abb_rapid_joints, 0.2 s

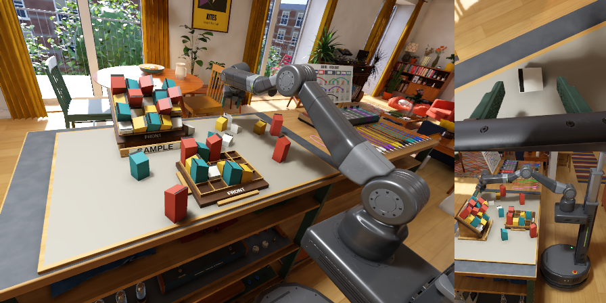R joints -7 71 23 -13 62 30, 907 -4 111, 42 -15 -89, -33 -94 1, 72. Torso joints 488. Base. Camera -74 625 515, 71 -48 -51, -48 -87 14
MoveAbsJ [-7.1,71.3,22.7,-13.3,62.5,29.9], vmax, fine, tool0;
g_MoveTo 72.5;
Set_torso [487.8];
Set_base [0.0,0.0,0.0];

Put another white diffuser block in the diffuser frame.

MoveAbsJ [-6.6,74.1,19.2,-13.2,61.9,29.7], vmax, fine, tool0;
Set_base [0.0,-0.1,0.0];
